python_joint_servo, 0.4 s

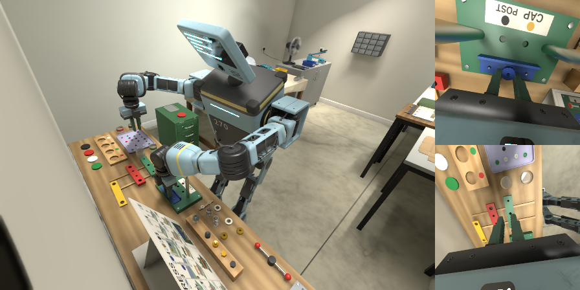R joints 110 68 -74 118 96 -104 -34, 416 -342 221, -1 -1 -100, -99 10 1, 15. L joints 112 4 -108 83 -87 73 70, 471 -30 45, -2 1 -100, 14 99 0, 26. Torso joints 443. Base. Camera 804 539 761, -62 -54 -58, -68 73 5
right.servo_j([1.912, 1.187, -1.284, 2.057, 1.667, -1.809, -0.590])
right.gripper.move(0.015)
left.servo_j([1.952, 0.077, -1.880, 1.446, -1.522, 1.271, 1.219])
left.gripper.move(0.026)
torso.move(0.443)
base.move(0.000, 0.000, 0.000)

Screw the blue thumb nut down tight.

right.servo_j([1.910, 1.186, -1.285, 2.057, 1.666, -1.808, -0.590])
left.servo_j([1.945, 0.076, -1.873, 1.442, -1.525, 1.275, 0.924])
left.gripper.move(0.031)
